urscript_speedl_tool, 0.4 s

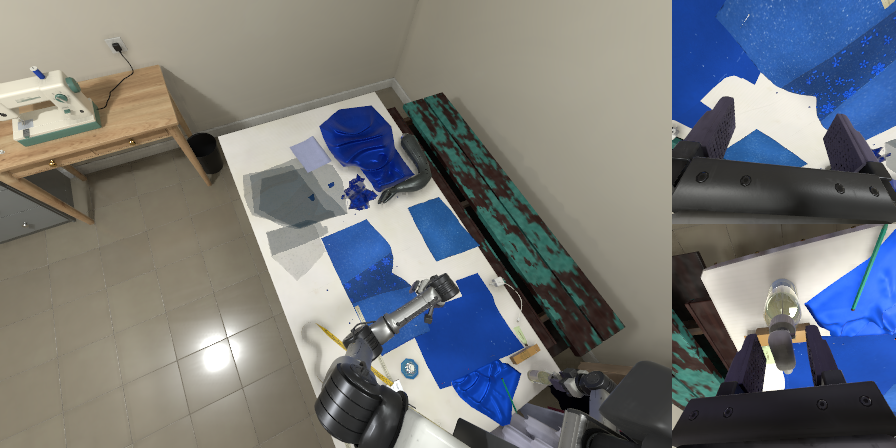R 976 1173 -137, 0 100 0, -89 0 -46, 44. L 431 1076 168, 0 100 0, -86 0 51, 94. Base. Camera 2129, 7 92 39, 100 -8 0

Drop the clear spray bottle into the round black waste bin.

speedl(in_tool([-0.001, 0.000, 0.001, 0.00, 0.00, 0.00]), a=5) # right
rq_move(244) # right
speedl(in_tool([0.000, 0.000, 0.000, 0.00, 0.00, 0.00]), a=5) # left
rq_move(0) # left
set_base([0.000, 0.000, 0.000])
